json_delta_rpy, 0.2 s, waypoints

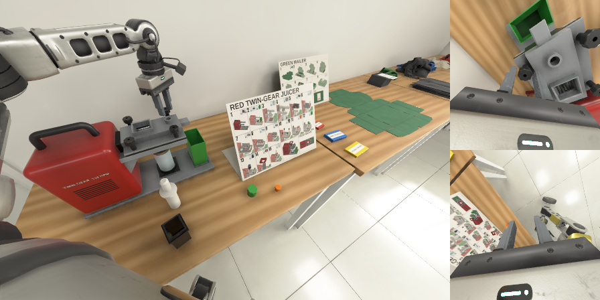R 380 -300 357, 0 1 -100, -91 -42 0, 38. L 505 371 242, 0 0 -100, -100 -1 0, 35. Base. Head 18 45. Camera 117 25 513, 67 22 -71, 31 -95 0

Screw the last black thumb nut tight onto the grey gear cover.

{"right": {"position": {"x": 0.1, "y": -0.1, "z": 0.0}}, "left": {"position": {"x": 0.2, "y": -0.2, "z": 0.0}, "rotation": {"roll": 0.0, "pitch": 0.0, "yaw": 27.0}}}
